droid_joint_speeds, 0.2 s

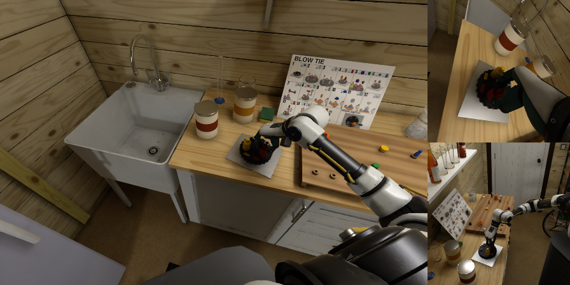R joints -3 56 113 62 -64 -8, 432 -384 990, -1 0 -100, 90 44 -1, 23, tips 15 27 124, 24 65 125, 6 65 125, -10 41 57, -22 41 52. Torso joints 447. Base. Head -21 48. Camera 64 -34 1548, 62 -24 -75, -36 -93 0

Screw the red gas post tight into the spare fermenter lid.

[-0.10, -0.58, 0.34, -1.66, -0.44, 1.81, 0.92, 0.000, 0.000, 0.000, 0.000, 0.000, 0.000, 0.000, 0.000, 0.000, -0.005, 0.002, 0.003, -0.002, 0.005, -0.005, 0.000, 0.000, 0.000, 0.00, 0.00, 0.00]
